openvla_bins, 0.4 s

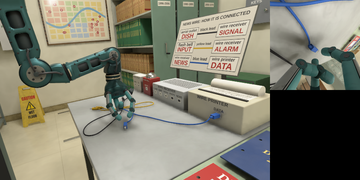R -47 98 623, 28 86 -42, 21 -49 -85, 30, tips 0 29 107, 22 13 152, -14 8 152. Base. Camera 298, -8 -96 -27

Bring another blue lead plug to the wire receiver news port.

131 145 134 130 143 131 52 128 128 128 128 128 128 128 128 128 128 128 128
